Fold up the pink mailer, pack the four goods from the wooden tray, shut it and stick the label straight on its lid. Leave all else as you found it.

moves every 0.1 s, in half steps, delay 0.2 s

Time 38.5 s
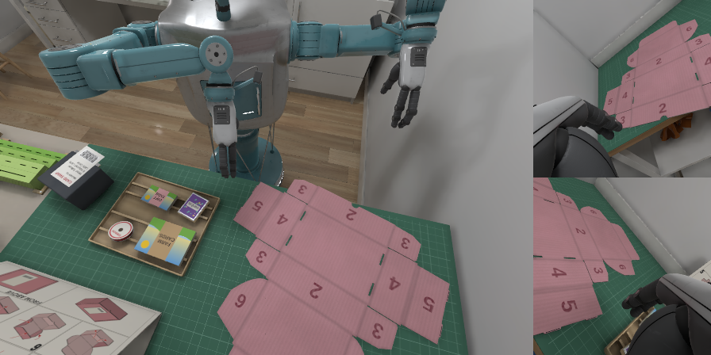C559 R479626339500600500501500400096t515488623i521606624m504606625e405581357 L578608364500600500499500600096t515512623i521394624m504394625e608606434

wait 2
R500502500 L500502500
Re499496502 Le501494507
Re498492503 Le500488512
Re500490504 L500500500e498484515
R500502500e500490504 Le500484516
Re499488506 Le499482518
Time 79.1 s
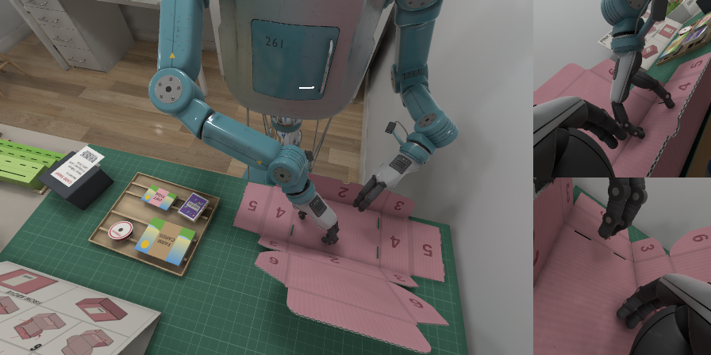C559 R533656303500600499573499431066t515505624i521587625m504586625e452593353 L564642311479596479566529569074t516499624i521411625m504410626e609622405

L487518438506494494500t498491501
Rt502505501i500499500m500501501 L492514461t497490500
Rt501506500i500496500m500499500 L495506484499500497500t497495500i500495500m500496500
Rt501510500i500494500m500497500 L495500497499504490500t497503501i500490500m500490500
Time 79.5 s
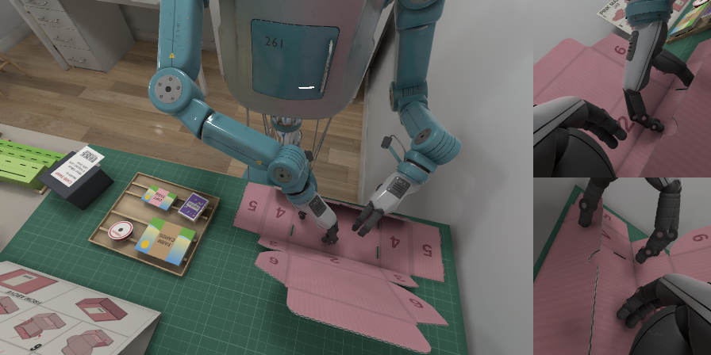C559 R533656303500600499573499431065t515505625i521586625m504586625e452593353 L562644302484597482565524573071t516497625i521410625m504410626e605624391

Rt501513500i500493500m500496500 L490496501499510481500t497510500i500486499m500485500
Rt501512500i500495500m500497500 L494500506506512476500t497513498i500489499m500488500
Rt501510500i500498500m500499500 L504508509514508476500t498511497
Rt501508500i500499500 L512512507517504477500t498508497
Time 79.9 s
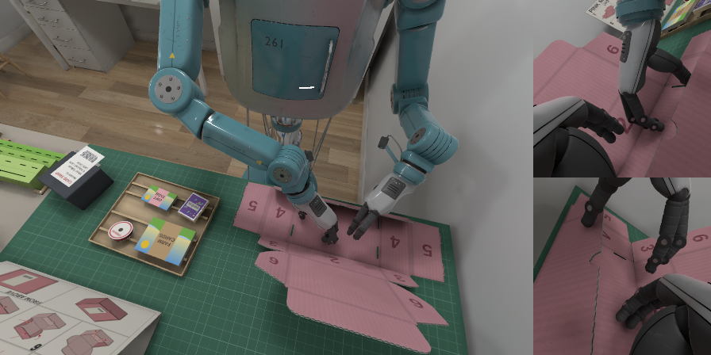C559 R533656303500600499573499431063t514505624i521582625m504584625e453593353 L560643303494599484570515569096t514507624i521395625m504396626e606623388

Rt501507500i500501500m500501500 L513514505519502478500t499504498
Rt501506500 L511516504521502479500
Rt501505500i500502500 L511516504519502478500
L510516506515504477500t499498500
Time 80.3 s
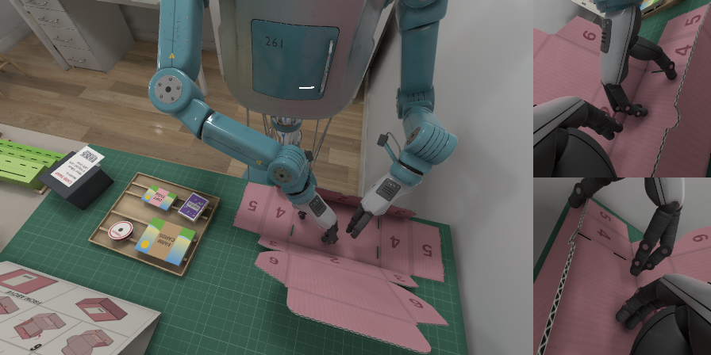C559 R533656303501600499573499431063t514505624i521583625m504584625e452593353 L564646306512599499572492568096t514516621i521396625m504394626e607622381

R492534502t501504501m500501501 L508520511514508476500t499496501
L504522514511512476500t500494502
Ri500503501 L505522512510512478500t500493502
Rm500502500 L504522509t501493502
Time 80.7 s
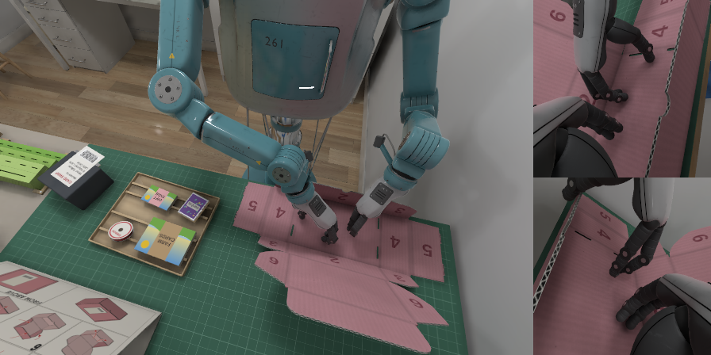C559 R533656303501600499573499432064t514505624i521583625m504584625e452593353 L566650309530595506573473562096t514512622i521396625m504394626e607620376

L502524505502502497500t501493502
Rt501503500 L503526506
R493532501 L506528510t500497501m500499500
R493518501t501501501i500503500m500501501 L506528510t500500499
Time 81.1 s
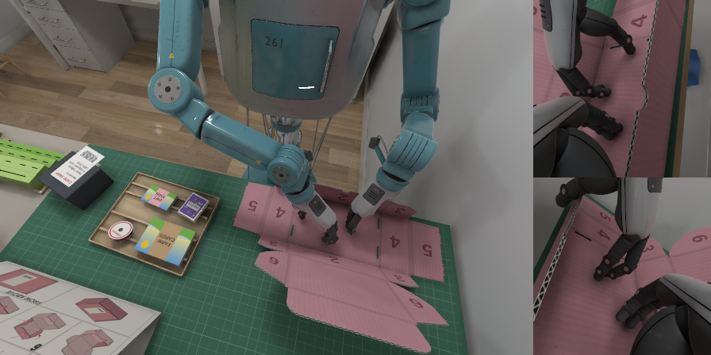C559 R533656303501600499573499432064t514506624i521583626m504586625e452593353 L566652311533594505574471561096t516507624i521396625m503395625e607620376

R493500501t501499501i500506500m500503501 Lm501499500
R496482500t501496500i500506499m500504500 Lm502499501
R498468499t501495500m500503500 Lt499500500i502498499m503498501
R499474497
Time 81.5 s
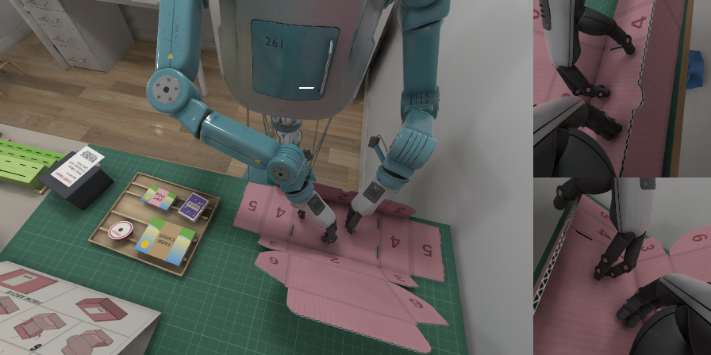C559 R532654303501600499573498431070t515504624i521590625m504590626e451593353 L566653311530595503574474562096t516507623i520396625m502394625e608621379

Rt500499500m500501500 Li502497499
Lt500499501m503498501
hold
Li502497499
Li502497499m504498501
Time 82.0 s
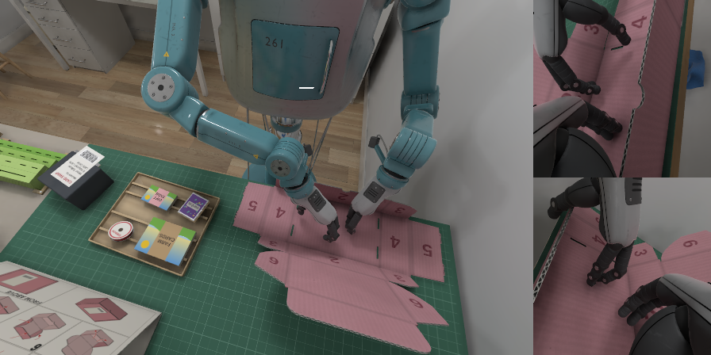C559 R532651303501600498572498431073t515503624i521591625m504591626e449592353 L566653311531595503574474562096t516507624i521395624m503394625e609621379

hold
Lt499500500i502497499
Lm504498502
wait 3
Li499501500
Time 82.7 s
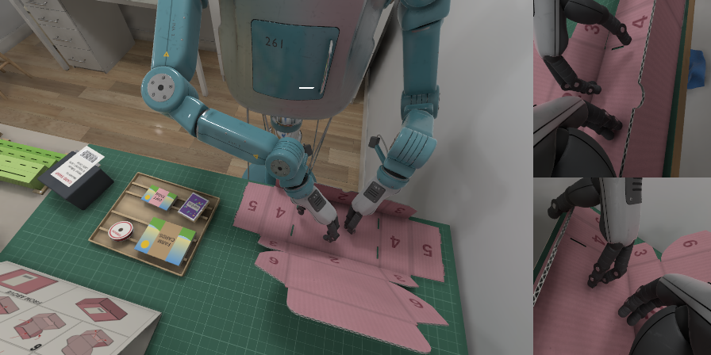C559 R532651303501600498572498431073t515503624i521591625m504591626e449592353 L566653311531595502574475562096t516508623i523392624m504395626e609621379

hold
Li499502501m504496501
hold
Lt500499500i499502501
Li499501500
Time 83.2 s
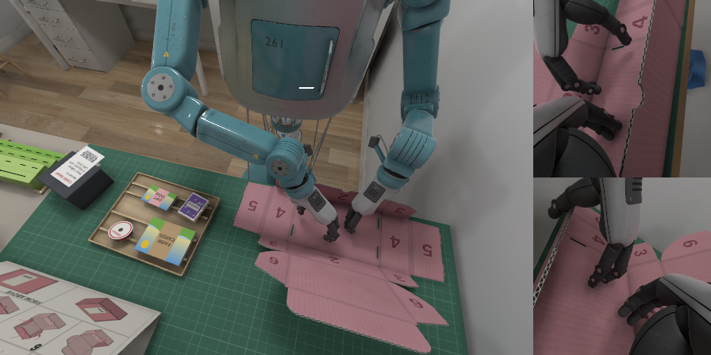C559 R532651303501600498572498431073t515503624i521591625m504591626e449592353 L566653311530595502574475562096t515508623i522394624m504395626e609621379

Lm504496500
Li500499500m504495500
hold
hold
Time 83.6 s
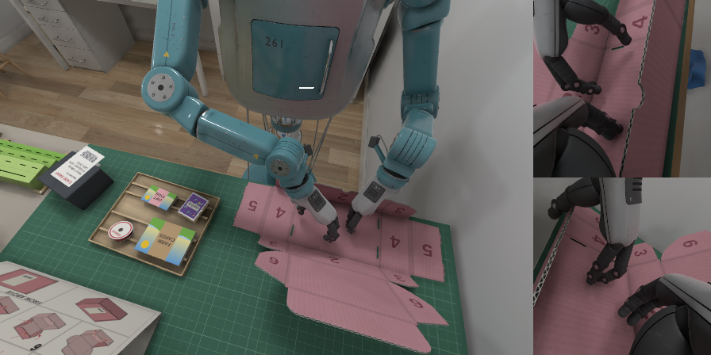C559 R532651303501600498572498431073t515503624i521591625m504591626e449592353 L566653311531595502574475562096t516508623i521397625m504394625e609621379

Li501497499
Li501497499
Li501496499
hold
Li501497499
hold
Lm505495501
Li500499500
Li499500500
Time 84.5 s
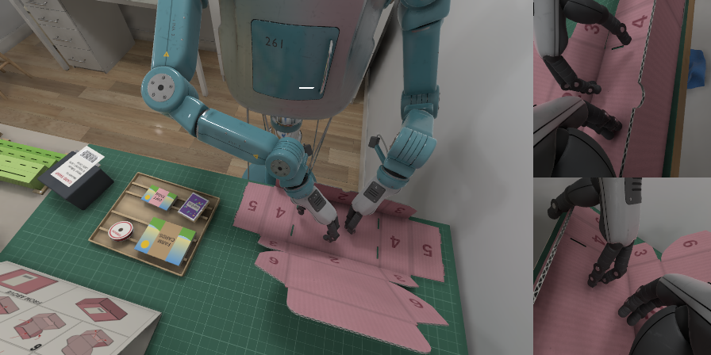C559 R532651303501600498572498431073t515503624i521591625m504591626e449592353 L566653311531595502574475562096t516508623i522392623m504394625e609621379

Li499501501
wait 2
Lm504495500
Lt499500499
hold
Lt499499500i500501500
Li500501501
Lm504494501
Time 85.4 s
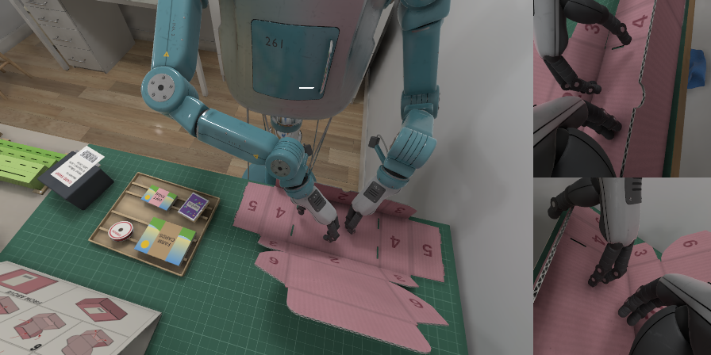C559 R532651303501600498572498431073t515503624i521591625m504591626e449592353 L566653311531595502574475563096t516508623i521393623m504394625e609621379

hold
R493498501502508501500t500506500i500493501m500495500
R475490509502526501500t500511500i500487501m500490500 Lm504494500
R457482515502542501500t500513500i500487500m500488500e465510513
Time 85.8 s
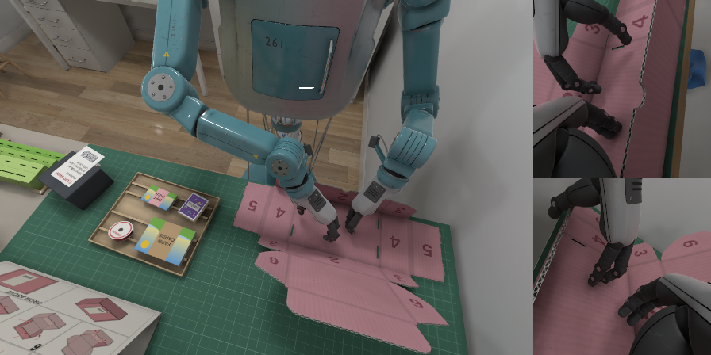C559 R531651304501600499571498430070t515504624i521589625m504590626e449592353 L566653311531595502574475562096t516507623i521394624m504394626e609621379

R447478516502552501500t500512500i500489500m500488500
R445476517502556501500t500510500i500489500m500488500
R444476519502556501500t500509500i500495500m500494500
R438482513505554496500t500502500i500495500m500494500
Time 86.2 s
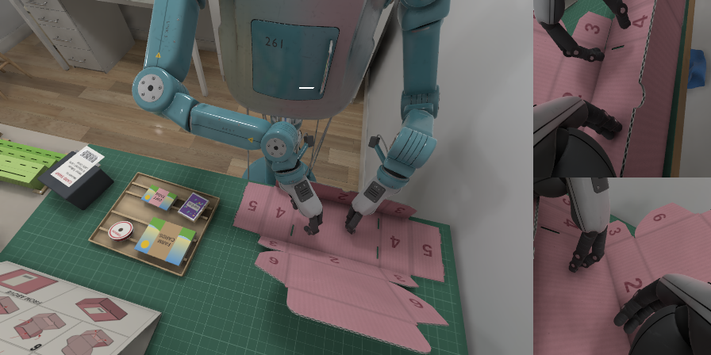C559 R519646308501600500537499407037t515520624i521571626m504573626e442595356 L566653311531595502574475562096t516507623i521394624m504394625e609621379

R427492500511550488500t500503500
R417508484518544480500i500497499m500498499e446504527
R410524468524536470500t501510498i500493498m500497499
R409534454526528466500t500500499i501500500m500499500 Lm503494500
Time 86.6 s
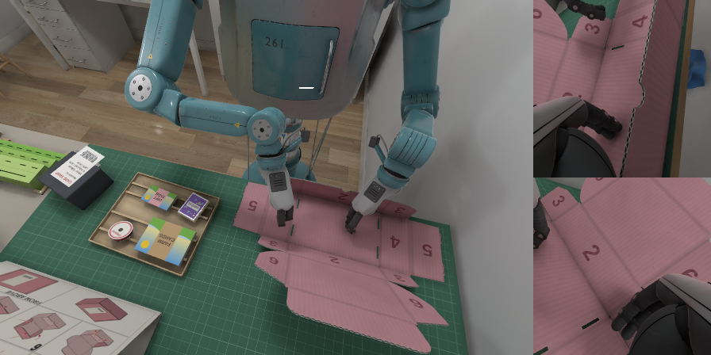C559 R504645308513599507503507400029t515524624i521567625m504568625e433598362 L566653311531595502574475562096t516507623i521394624m504394625e609621379

R413538442524524465500t500499501m500500501
R442536436517518473500t499497501m500501500
R490530428510510487500
R534516443501504498500
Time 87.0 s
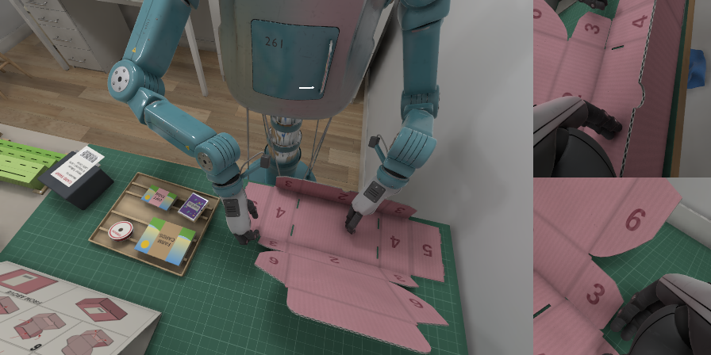C559 R490652297536591518491523403028t515525624i522567625m504568625e425598367 L566653311531595502574475562096t516507623i521395624m504394625e609621379

R557498484493502508500
R562478525489504516500 Li501499500
R556460552484506525500e516502493
R560458552481504530500e529498484
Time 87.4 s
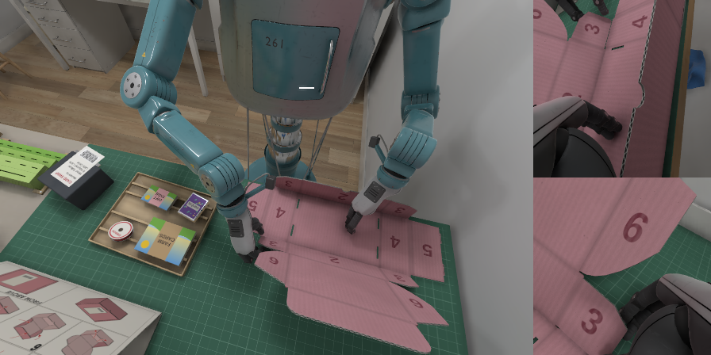C559 R499651294532594514488519403028t515525624i522568625m504568625e434599362 L566653311531595502574475562096t516507623i521394624m504394625e609621379

R577466534477498533500i499500500e563496473
R593484510477496533500e595496469 Lm504493500
R597508486479496529500t500501500e614494472
R583528471482498524500 Li499500500
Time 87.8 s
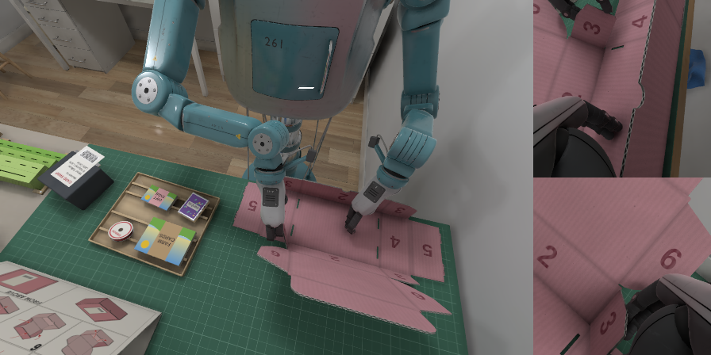C559 R513645301510600499485500401029t515525624i520569626m504568625e446598357 L566653311531595502574474562096t515507623i522394624m504394625e609621379

R557540463481498514500i501500500
R533536470483498506500 Lt500499501
R513520484
hold
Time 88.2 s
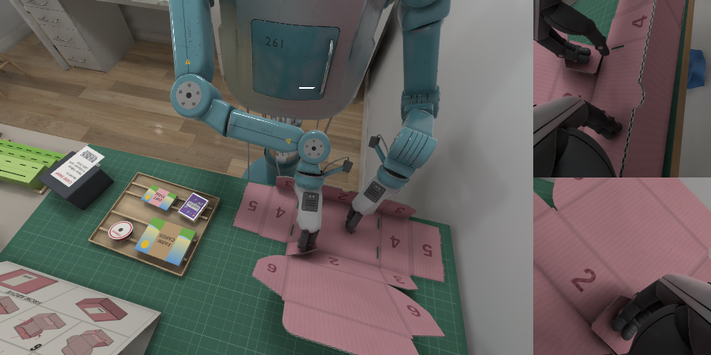C559 R526651295497599485487485402028t515525624i521568625m504568625e464598356 L566653311531595502574475562096t516507623i521394624m504394625e609621379

Lt501499500
R492494498503500499500 Lt501500499
R476472498510500499500e470484488
R458454502515500494500i500501500e444466478 Lt500499500
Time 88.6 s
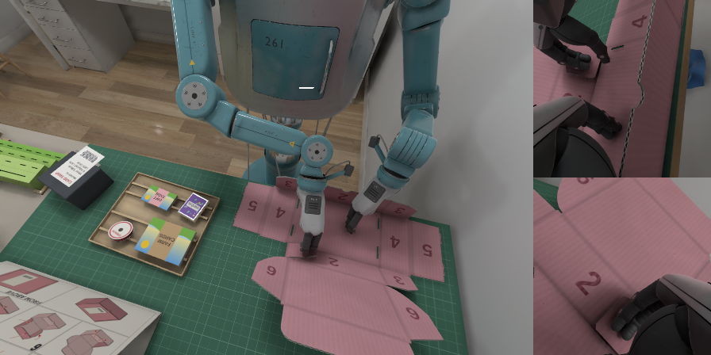C559 R526651294498599485487485402028t515525624i521568625m504568625e464598356 L567653311531595502574475562096t516507623i521394624m504393625e609621379

R441450511518500487500e418466482 Lt499500500
R434458523516502484500e410482498
R431470537511508484500
R439478555507514488500
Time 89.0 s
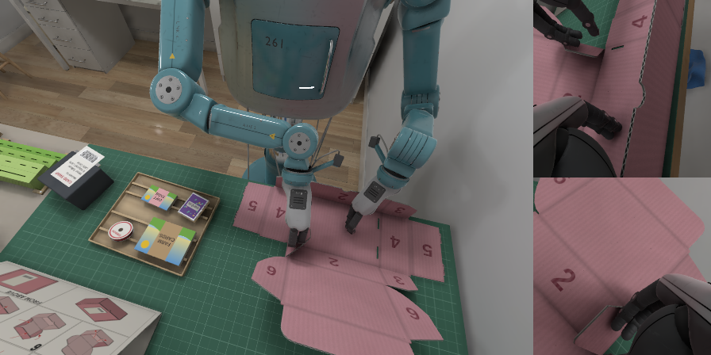C559 R513640299507600496485497401028t515525624i521569625m504568625e448593353 L566653311531595502574475562096t516508623i521394624m504394625e609621379

R455480580501520498500 Lt499499500m504493500
R472482578498518503500
R487492543500510504500
R496500511501504503500 Lt499500500
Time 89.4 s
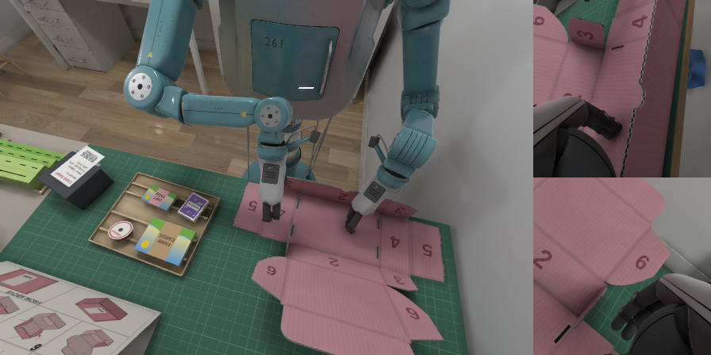C559 R505636314509599495474497404028t515525624i521569625m504568625e437596359 L567653311531595502574475562096t516508623i521394624m504393625e609621379

hold
hold
hold
Lt499499500
R497500510500504500500e498498499
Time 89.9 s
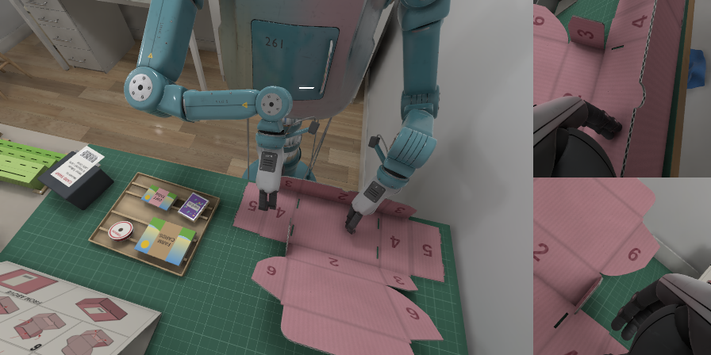C559 R505636314508600495473497404028t515525624i521569625m504568625e437597359 L566653311531595502574475562096t516508623i521394624m504394625e609621379

R488492550498512503500e497506505 Lm505493500
R484494585496518507500e500522516
R495522596497514505500e510536526
R516546578498508503500e525540525
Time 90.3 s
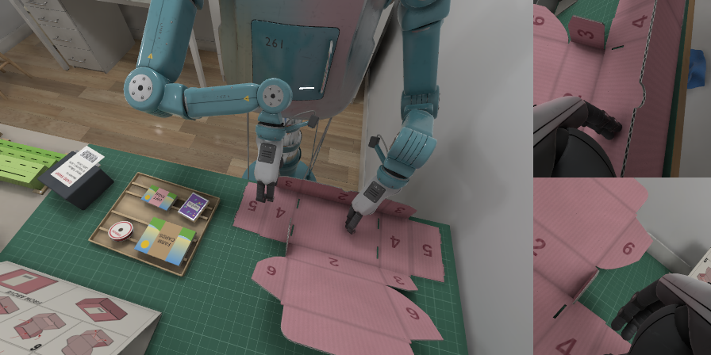C559 R503635324505600493466495406028t515525624i521569625m504568625e437598361 L566653311531595502574475562096t516508623i521394624m504394625e609621379

R549554532e550532509
R564544483495498504500 Lm504493500
R545522440480492512500
R522504419467486518500
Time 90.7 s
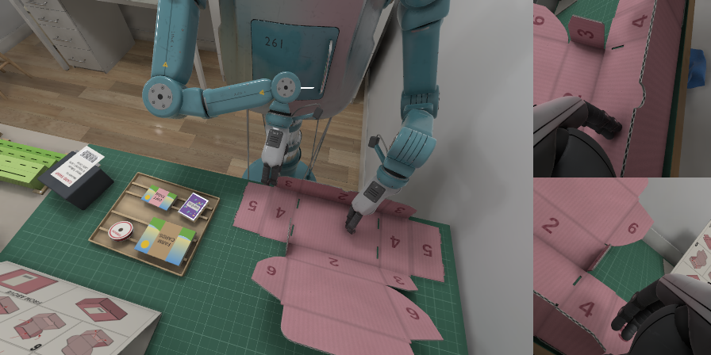C559 R511644332503599490463492407028t515525624i521569625m504568625e446605363 L567653311531595502574475563096t516508623i521394624m504394625e609621379

R531498419461478520500e531472469
R550498434471470516500e536472472 Lt500503501i501500500
R559500455498462508500t501502500e520472477 Lt500504500
R555504471525460500500e503470479 Lt500504500
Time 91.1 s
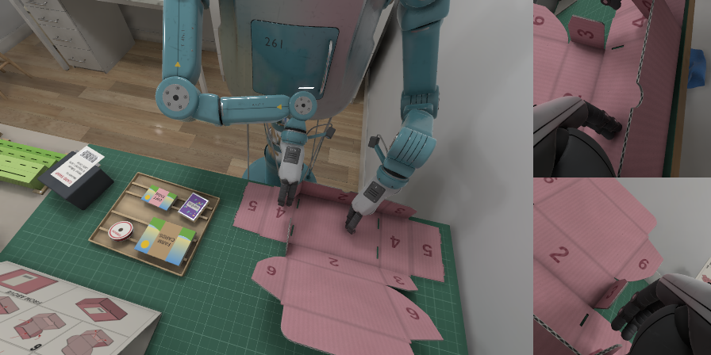C559 R518644316493594466480466408030t514524625i521569625m504568625e453600357 L566653311531595502574475562096t515509623i521394624m504394625e609621379

R550504484539462496500t502502500e498470478 L501524507
R549504495543464497500
R551504508540466502500
R547504515531472501500t502501499
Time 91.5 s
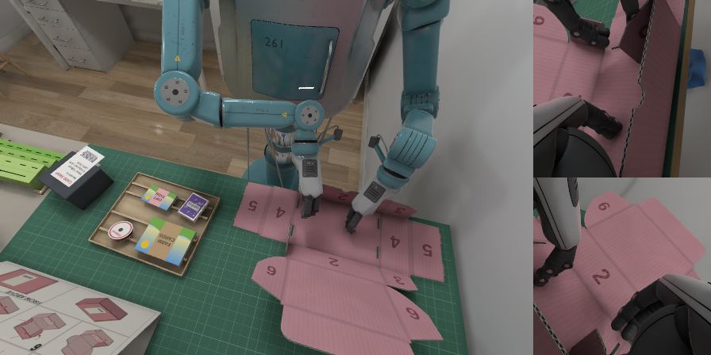C559 R529645313500599489508489401028t514526625i521569625m504568625e454594353 L566653311531595503574474563096t515514623i521394624m504394625e609621379

R528504511518486501500
Rt502499500 Lt500498501
R501500498500500500500
R493500496496504500500 Lt500497501
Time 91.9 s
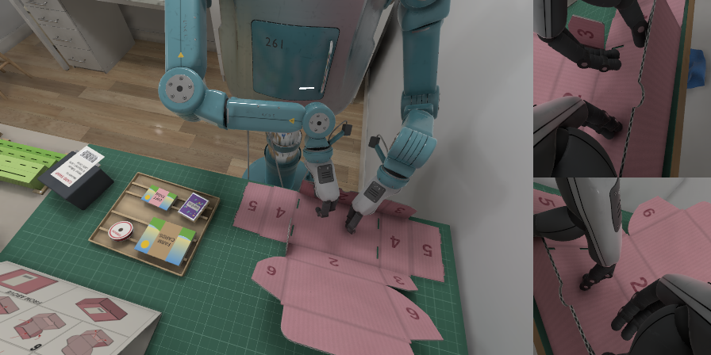C559 R535646316499600503520503402026t515527624i521569625m504568625e458592351 L567653311531595503574474563096t516514622i521394624m504393625e609621379

R471500491485514498500
R452498487472526496500t501498500 Lt499496501
R452492492463532497500 Lm503494500
R456488501456534501500t500498500e495518513
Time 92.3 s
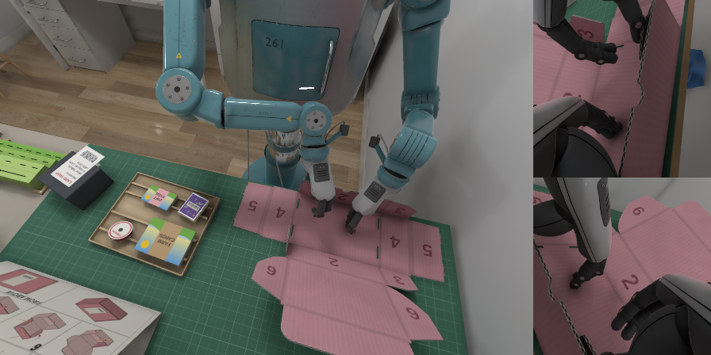C559 R529645314501599489507489401028t517526624i521569625m504568625e454594353 L567653311531595503574474562096t515512623i521394624m504393625e609621379

R455486511458538502500t499498501e502518513
R444484514467536502500t499499501
R423482510480526503500
R405484502496516503500t499497500i500504500m500505500
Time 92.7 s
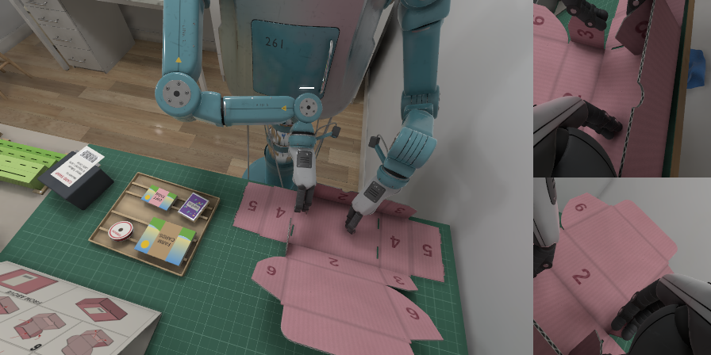C559 R518640316494593463483463409030t516524625i521569625m504568625e453598356 L567653311531595503574475562096t515511623i521394624m504393625e609621379

R395494499515506497500t499491499i500510500m500510500e402478512 Lt500500499
R392504497531502494500t499486499i500514500m500515500e387468517 Li499499500
R390512496539500492500t500485500i500515500m500515500e386464528
R394520498542500491500e393464539 Lt500499501
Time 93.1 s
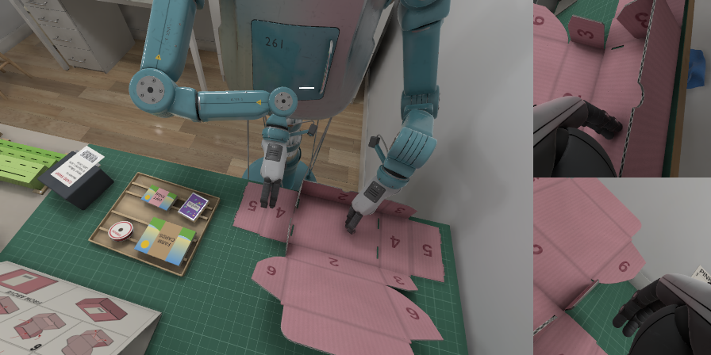C559 R498639316494596472479472406047t515516624i521578626m504578625e433594359 L566653311531595503574474562096t515510623i521394624m504394625e609621379

R400526499539500492500e410466542 Lt500498501
R419538498533500493500e436476537 Lt500497501m504494501
R454554497521500496500e473500524
R487556495e499516511 Lt500498500
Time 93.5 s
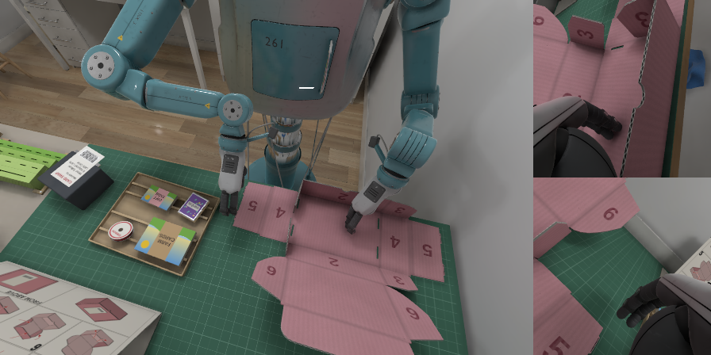C559 R477645318500600500478500402067t515506625i521588625m504588625e414588367 L566653311531595503574474562096t516510623i521394624m504393625e609621379

R501536498 Li501500500
Lm505493500
R501502498 Lt499499500
Lt499499500
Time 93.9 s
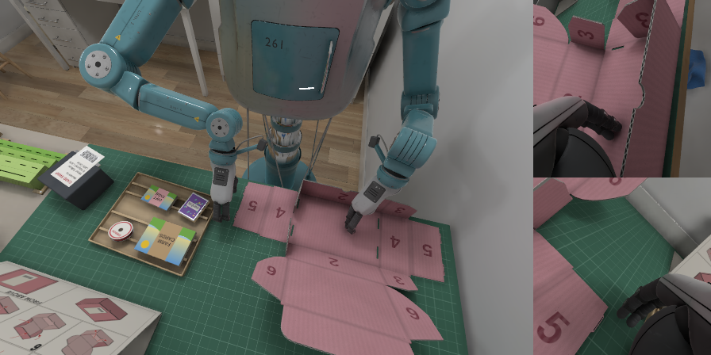C559 R476653318501600503478503403067t515506625i521588625m504588625e414590369 L566653311531595502574475562096t516508623i521394624m504394626e609621379

hold
Lt499499500
Lm504493499
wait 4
Li500501501
hold
hold
hold
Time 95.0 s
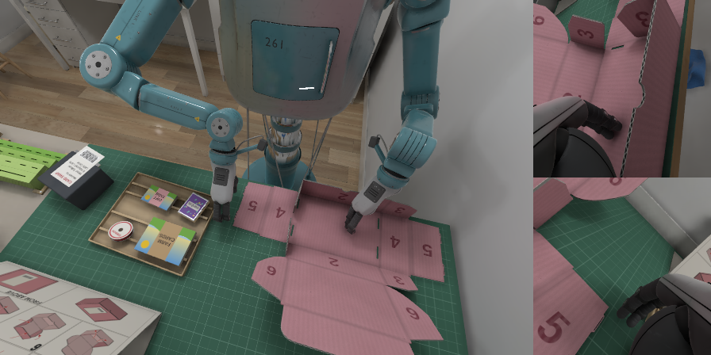C559 R476653318501600503478503403067t515506625i521588625m504588625e414590369 L567653311531595503574474562096t516507623i521394624m504393625e609621379

hold
hold
Li499499499
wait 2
Lt500499501i500496499m505493501
Li501495498
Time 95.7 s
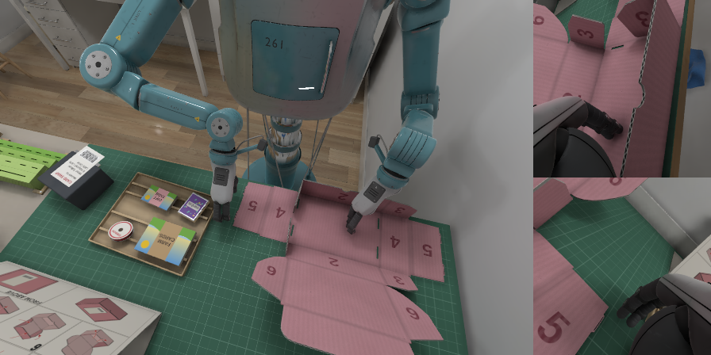C559 R476653318501600503478503403067t515506625i521588625m504588625e414590369 L566652311531595502574475563096t516508624i521396625m504394626e609621379

Li501494498
Lt500499500i501497499
hold
Lt500500499i500501500
Lm504493499
Lt499500500
Lt499499501
